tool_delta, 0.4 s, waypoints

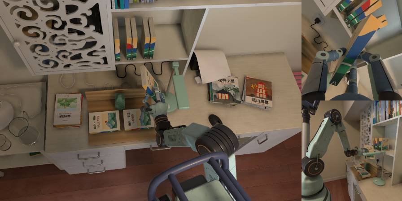R 99 1109 592, -22 8 97, 86 -46 23, 13, tips 0 -23 146, 6 9 142, -5 9 142. Base. Camera 1457, 7 90 43, 100 -8 0

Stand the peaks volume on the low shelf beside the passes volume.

R544552517497506532487t500529484i481483481m519483481 B500500500
